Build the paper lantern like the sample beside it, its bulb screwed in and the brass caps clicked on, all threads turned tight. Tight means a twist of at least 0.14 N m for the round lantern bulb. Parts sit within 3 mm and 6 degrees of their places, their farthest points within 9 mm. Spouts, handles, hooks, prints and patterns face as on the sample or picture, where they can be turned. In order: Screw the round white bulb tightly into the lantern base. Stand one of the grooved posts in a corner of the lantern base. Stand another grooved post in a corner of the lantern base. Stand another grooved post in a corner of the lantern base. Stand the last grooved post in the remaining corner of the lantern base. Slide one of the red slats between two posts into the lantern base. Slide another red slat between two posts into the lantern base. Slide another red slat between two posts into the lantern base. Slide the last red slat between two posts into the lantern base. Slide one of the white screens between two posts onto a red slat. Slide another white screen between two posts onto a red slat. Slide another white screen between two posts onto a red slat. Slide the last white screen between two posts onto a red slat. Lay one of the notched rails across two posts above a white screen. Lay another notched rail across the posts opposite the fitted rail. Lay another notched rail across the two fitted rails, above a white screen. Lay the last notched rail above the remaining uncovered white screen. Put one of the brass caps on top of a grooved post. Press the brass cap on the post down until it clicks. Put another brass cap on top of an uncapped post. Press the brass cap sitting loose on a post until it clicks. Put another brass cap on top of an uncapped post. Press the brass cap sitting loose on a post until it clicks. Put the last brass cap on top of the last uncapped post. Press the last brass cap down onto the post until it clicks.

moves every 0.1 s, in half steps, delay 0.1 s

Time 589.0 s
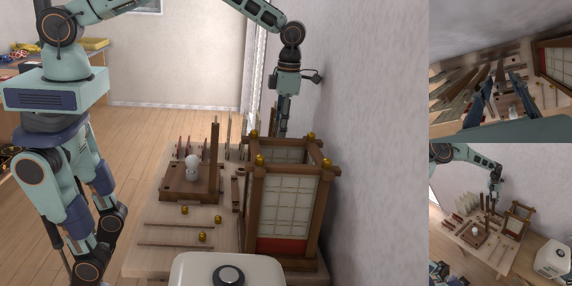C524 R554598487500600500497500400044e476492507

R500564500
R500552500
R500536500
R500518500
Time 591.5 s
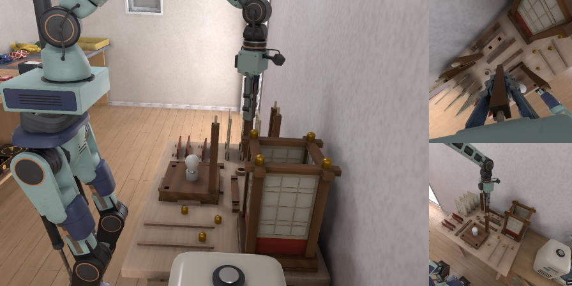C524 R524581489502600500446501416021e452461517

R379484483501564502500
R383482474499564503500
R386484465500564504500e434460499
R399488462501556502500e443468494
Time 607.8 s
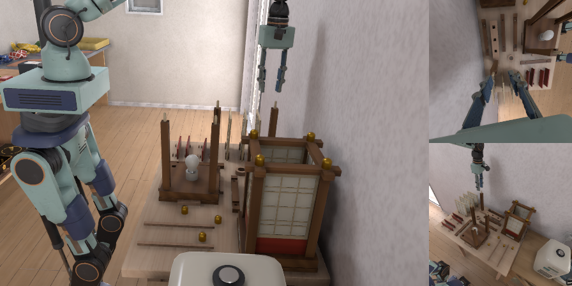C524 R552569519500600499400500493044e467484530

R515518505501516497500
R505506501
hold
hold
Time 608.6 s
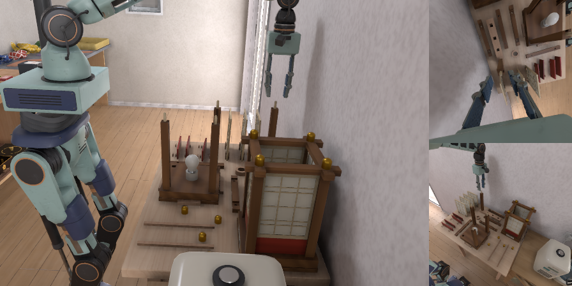C524 R555574519501600500400501503044e469487530

R500556500
R500562500
R498564501e509528511
R501564502e511532510
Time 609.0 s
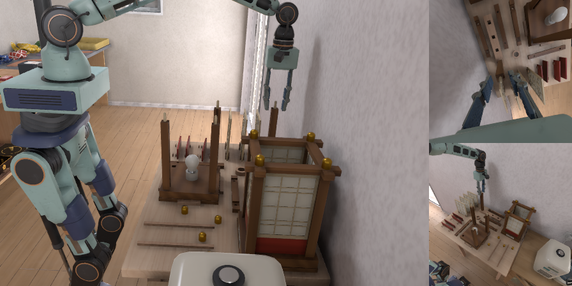C524 R555587520500600500400500503044e471493531

R500566500
R499564498
R499564498
R500562500
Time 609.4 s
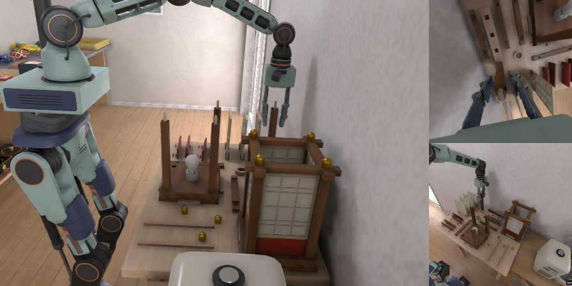C524 R555600520500600500400500503044e473498532

R500554500
R501538502
R501518502
R500504500
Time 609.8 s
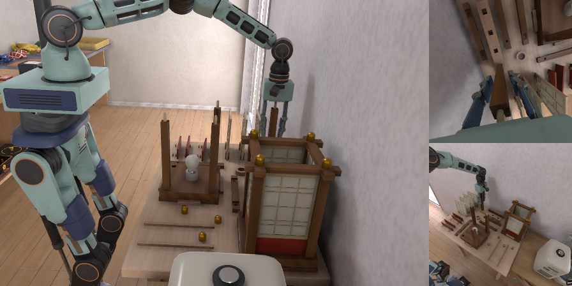C524 R555610520500600500400500503044e475505532

hold
R500500500500500500465
hold
R500500500
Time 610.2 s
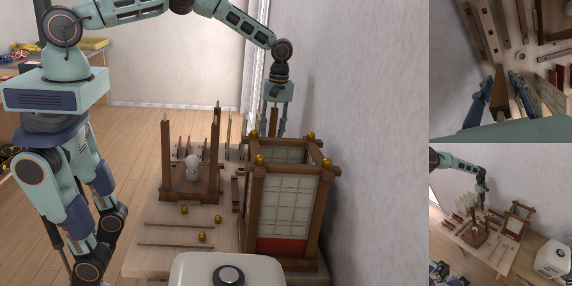C524 R555610520500600500400500503035e475505532

hold
hold
hold
hold
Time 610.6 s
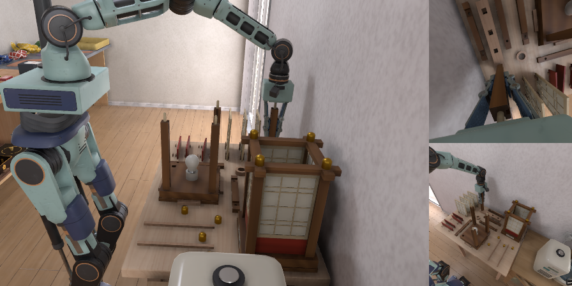C524 R555610520500600500400500503021e475505532

hold
R500476500
R498452501500496500500
R485430506500484500500
R469426511500470500500
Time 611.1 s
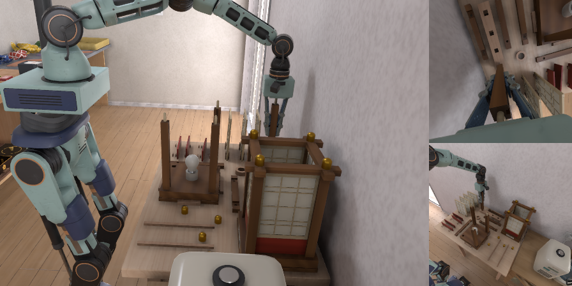C524 R555603520501600500400501501021e473498532

R450438518500452500500
R435460524501436502500e454430520
R430480527499430503500e455438517
R430490527499430503500e458444508
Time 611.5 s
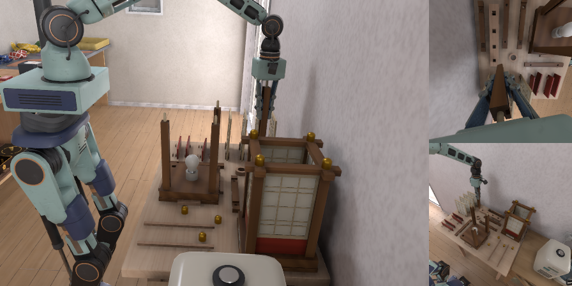C524 R543592524501600501408502462021e463482536

R429496525499430503500
R429498525499430503500
R430498523500430500500
R430498518501428502500
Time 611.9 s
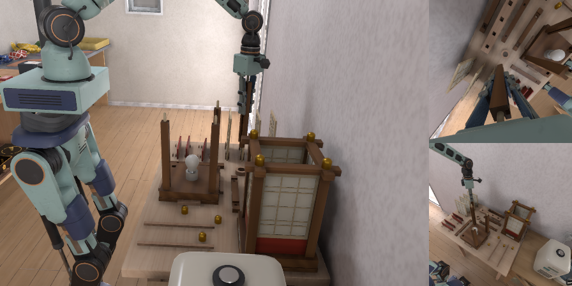C524 R527591530500600500441500420021e454470535

R432498510499430503500
R434500502499430503500
R433498497501430502500
R436498489500430500500
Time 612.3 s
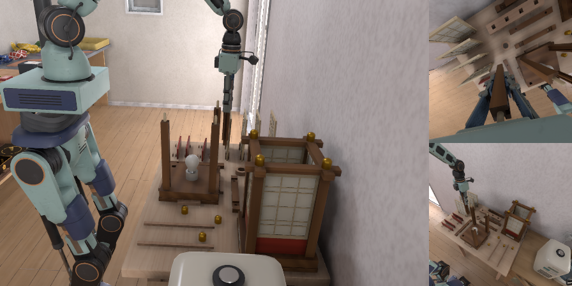C524 R512591532500600500491500400021e446461530

R437498479500430500500
R436498475499430503500
R437498468499430503500
R438500462500430500500
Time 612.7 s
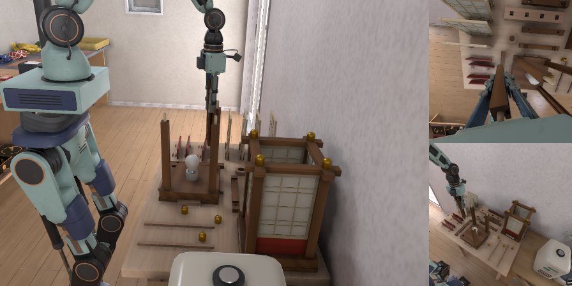C524 R498591527500600500544500410021e440453522

R441500458500430500500
R440500457499430503500
R440502457499430503500
R440506457500430500500
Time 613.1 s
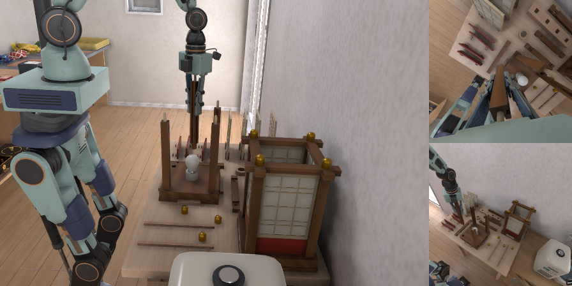C524 R484591518500600500584500445021e434448512

R442516457500432500500e485490474
R447528461498440501500e499500479
R465542476498460501500e524512486
R484546489500482500500e540520497
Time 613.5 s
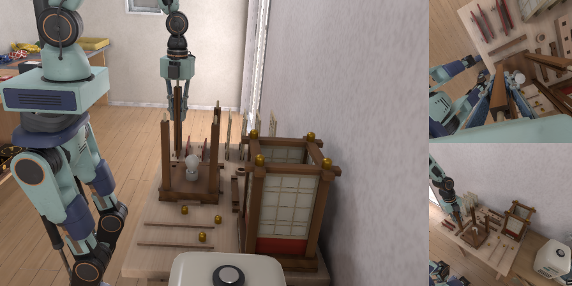C524 R472596509501600499599499490021e434448507

R495530496500494500500e529516502
hold
hold
R500500500
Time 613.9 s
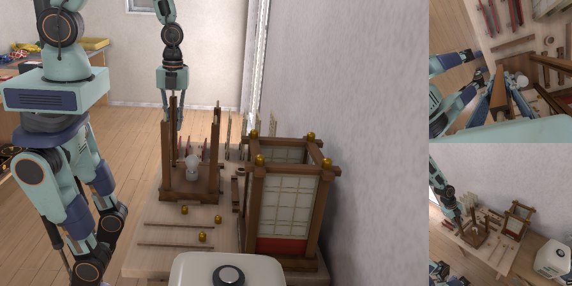C524 R471601509501600500600499495021e437450507

hold
R500504500
R500508500
R502512499
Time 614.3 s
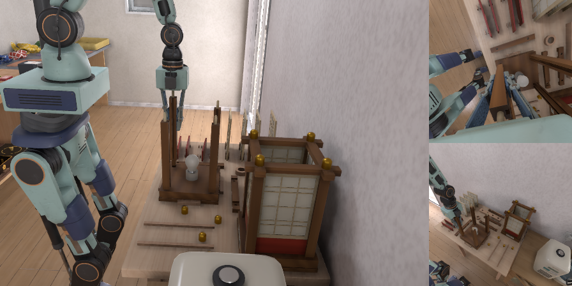C524 R471602509501600500600499495021e439450507

R503514501501500502500
R501514502
R500512500
R498510501
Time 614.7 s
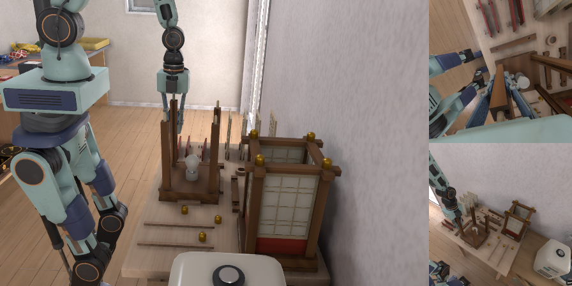C524 R472604509500600500600500495021e442452507

R498506501500502500500
hold
R499504498500500500500
R499506498
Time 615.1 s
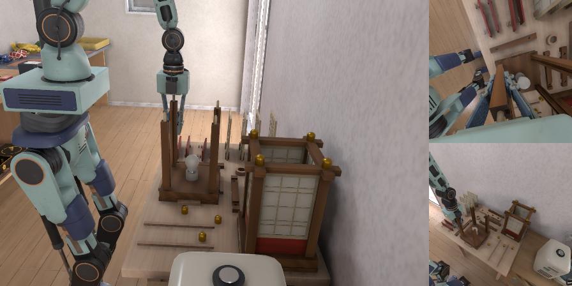C524 R472605509500600500600500494021e442452507

R499512498
R497518499
R497524499
R497526499
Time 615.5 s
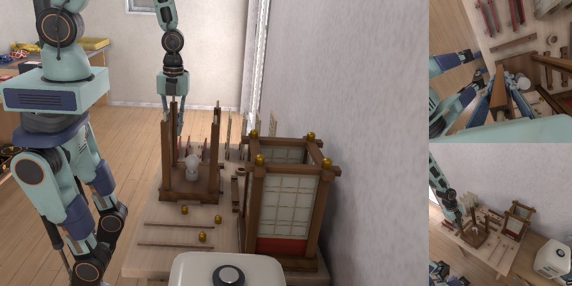C524 R471606509501600500600499494021e444454507

R499522498
R499518498
hold
hold
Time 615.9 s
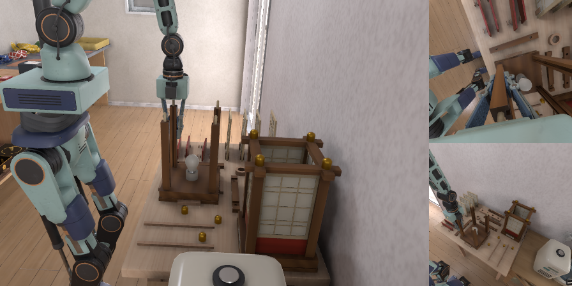C524 R471608508501600500600499494021e446455507

hold
R498508501
R497502502
R497500502
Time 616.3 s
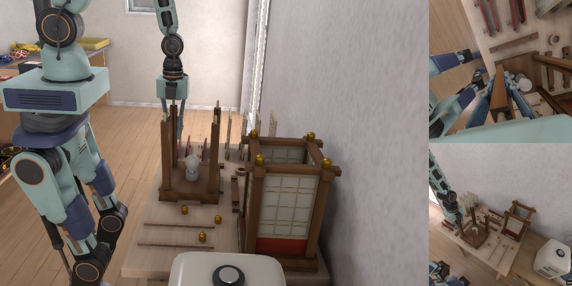C524 R471608509501600500600499494021e445455507

hold
hold
R498500501501500502523
hold
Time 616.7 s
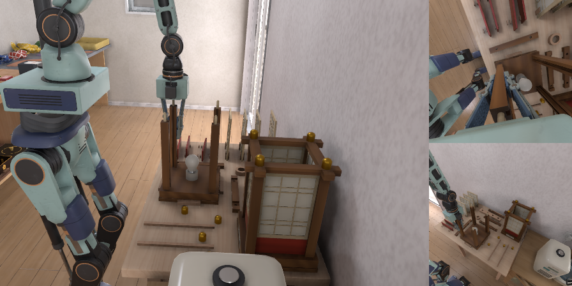C524 R471608509501600499600499494021e445454508

hold
hold
hold
hold
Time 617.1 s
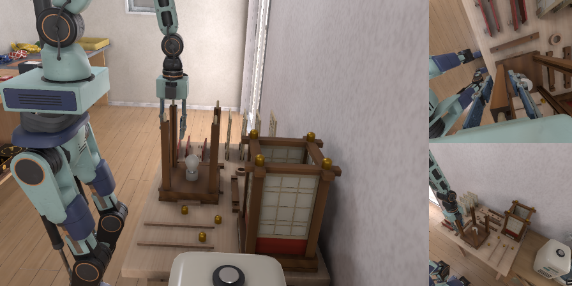C524 R471608509500600500600500494044e445455507

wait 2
R500476500
R500446500
R500414500
R500394500
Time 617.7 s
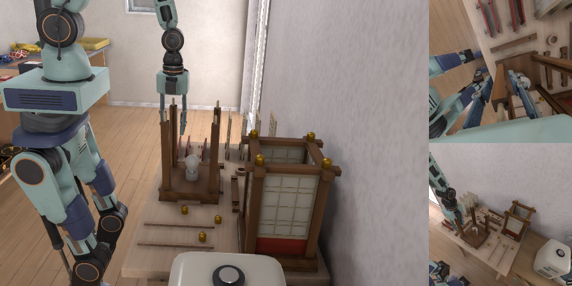C524 R471600509500600500600500494044e434448506

R500386500
R499392503498500501500
R501426518
R503466540497498502477
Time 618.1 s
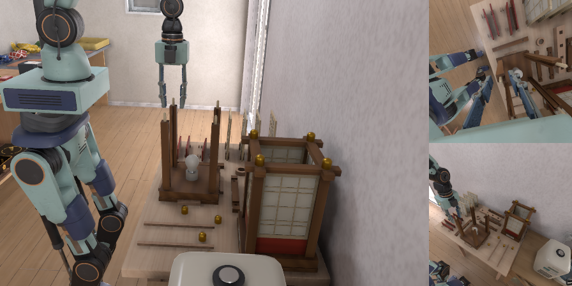C524 R471577509501600499600499494044e413440504

R503514568492496502500
R503546584491496501500
R503556584491498501500
R500558574494498501500
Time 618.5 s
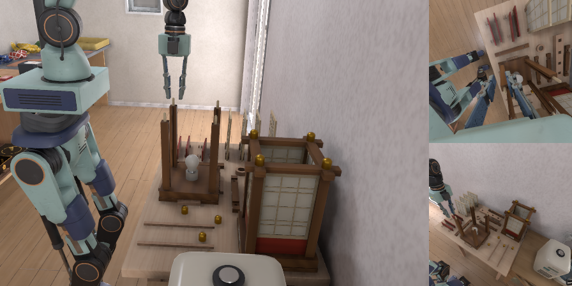C524 R472581524500600494600500496021e422443512

R500572567496498500500e564538569
R501590564495498499500e569550582
R502602555495498499500e570562584
R501610541497498499500e567572582
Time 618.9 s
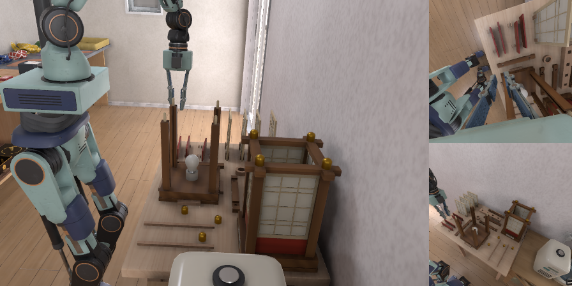C524 R472599539499599488600500498021e438454529

R499614526
R500612516
R500590507
R501562502
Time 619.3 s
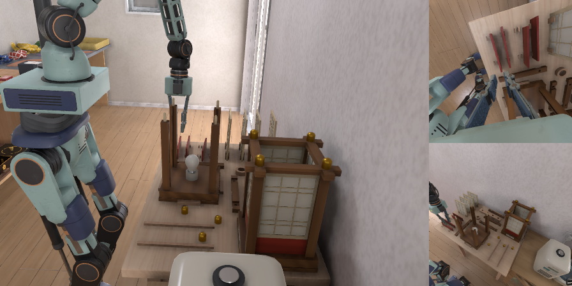C524 R472623545499599487600501498021e450472543

R500532500
hold
R500500500
hold
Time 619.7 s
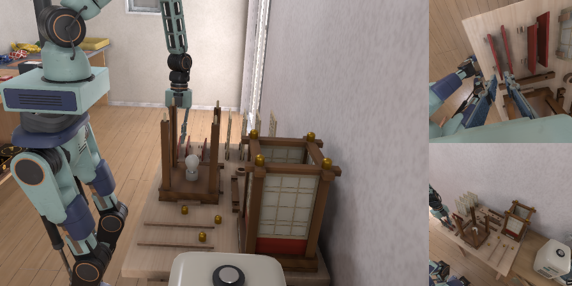C524 R472629545500599487600500499021e452475545

R500502500
R500512500
R500524500
R500528500499498498500
R499524498
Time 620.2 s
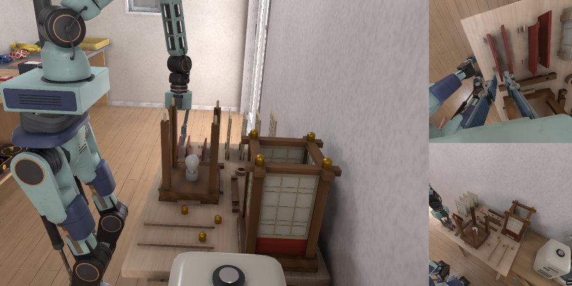C524 R472633545500599487600500499021e453479547

R500512500
R500504500
hold
R500500500500500500479
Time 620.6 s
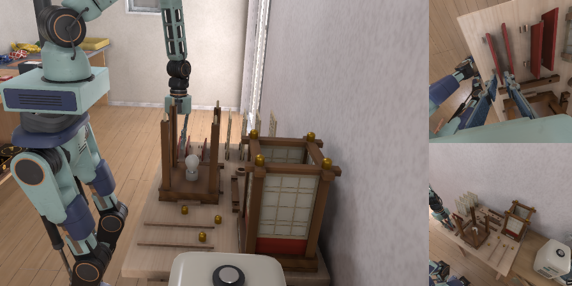C524 R472635545501599487600499499021e454480548

hold
hold
hold
hold
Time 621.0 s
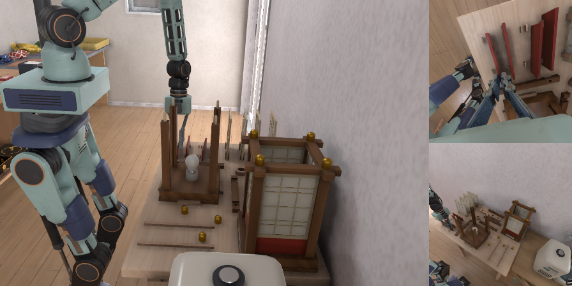C524 R472635545501599487600499499006e454480548

hold
hold
hold
R500478500
R503454498
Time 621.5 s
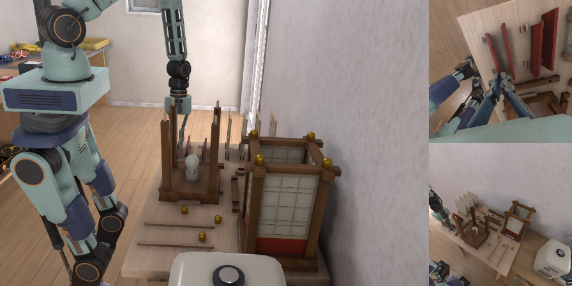C524 R472635545500599487600499499005e453479548

R512432481
R524418462501502502500
R534412447
R539416440500502500500
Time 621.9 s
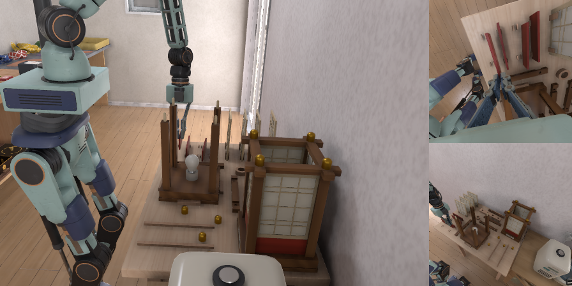C524 R476619539500599488600499499005e449465533

R537428441
R535436445
R534434440498502501500
R530428433
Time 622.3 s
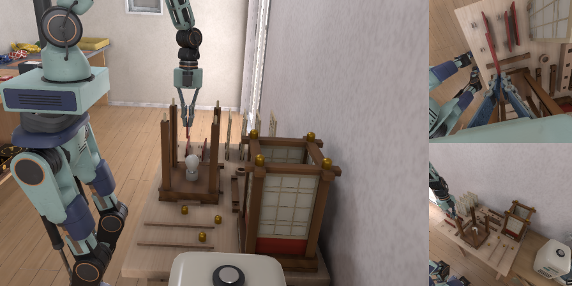C524 R484603526501599488600499498005e443455519

R521420430
R510416427500502500500
R496416426
R484418426498502501500
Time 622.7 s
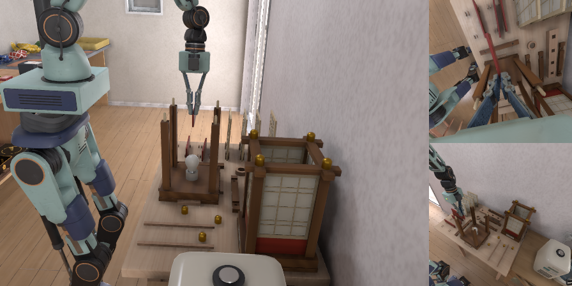C524 R487585510500599488600499496005e430446507

R474424432498502501500
R466430439
R461436442498502501500
R456440440
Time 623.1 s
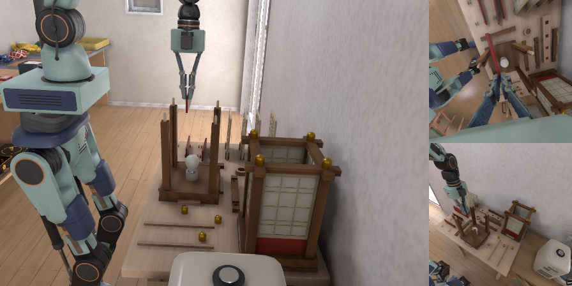C524 R482570497501599488600499496005e417441502

R454450437
R455472439
R467510456498502501500
R484542477
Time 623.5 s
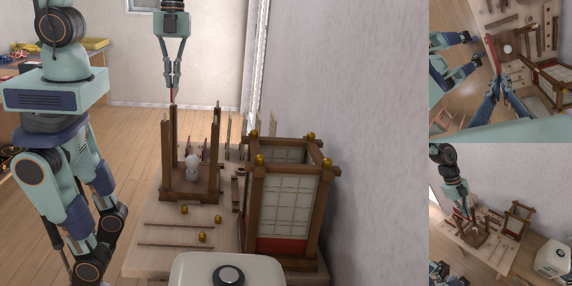C524 R471560483501599488600499495005e401438500

R496550493
R500540500
R498522501
hold
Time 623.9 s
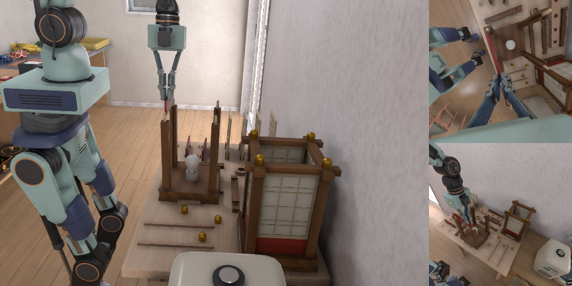C524 R470569481500599487600500494005e407439500

hold
R500506500
R502512499
R502514499
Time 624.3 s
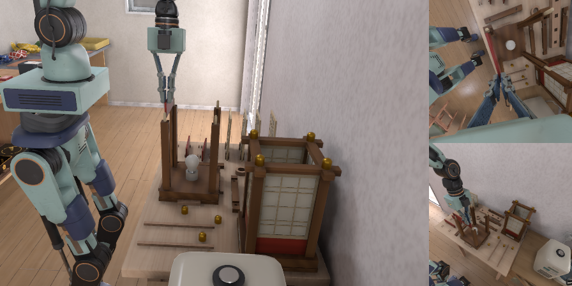C524 R469570481500599487600499494005e408439500

R500514500
hold
hold
hold
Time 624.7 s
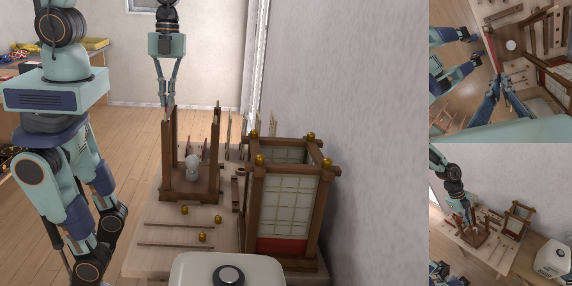C524 R470573481500599487600499494005e410440499

R500520500503502501500
R500542500
R502564499
R500578500500498500500
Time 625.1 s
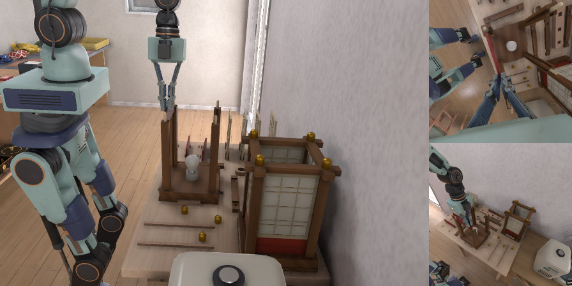C524 R470579481499599488600500493005e418442499

R500586500e587530502
R500588500e591538505
R500588500e593546504
R500588500e590552503
